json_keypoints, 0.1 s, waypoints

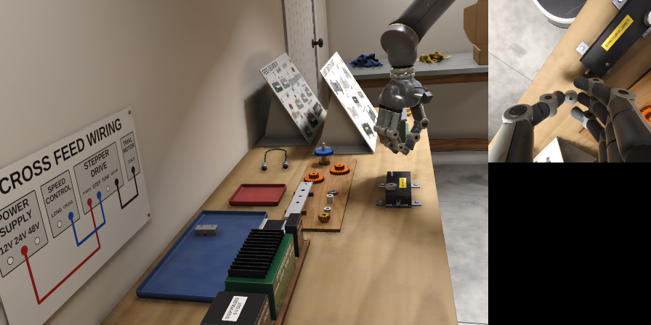R 515 -253 89, 0 0 -100, 51 86 0, 20, tips 0 -20 175, 30 15 176, 0 23 179, -30 14 176. Base. Camera -36 990 520, 64 -70 -32, -76 -64 -11
{"arm": {"points": [515.2, -253.0, 209.2, 505.0, -269.9, 89.1, 525.5, -235.7, 89.2], "thumb": [0.0, -20.2, 175.0], "index": [30.3, 14.8, 176.3], "middle": [0.0, 23.0, 178.9], "ring": [-30.3, 14.2, 176.3]}, "base": [0.0, 0.0, 0.000]}

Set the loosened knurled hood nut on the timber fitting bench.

{"arm": {"points": [516.5, -267.3, 207.1, 506.6, -274.9, 87.0, 526.7, -259.1, 87.1], "thumb": [0.0, -12.2, 173.0], "index": [30.3, 14.7, 176.6], "middle": [0.0, 9.0, 173.9], "ring": [-30.3, 14.9, 176.6]}, "base": [0.4, 0.0, 0.000]}
